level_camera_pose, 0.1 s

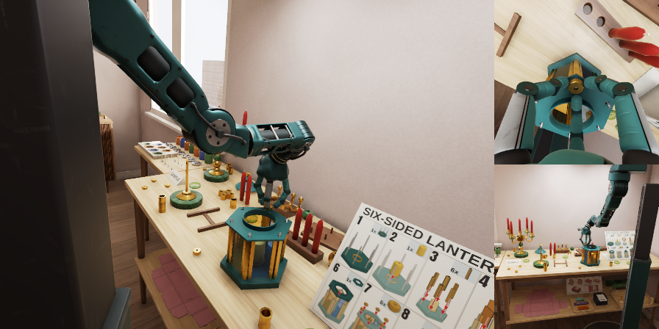R 102 368 712, 1 100 0, 70 -1 -71, 29, tips 0 -24 152, 20 11 152, -19 11 152. Base. Camera 544, 3 33 95, 100 -9 0
R526592428501600500570499429029t500500500i500500500m500500500 B500500500

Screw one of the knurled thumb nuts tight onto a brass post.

R526593428500600500592500460031m498501501
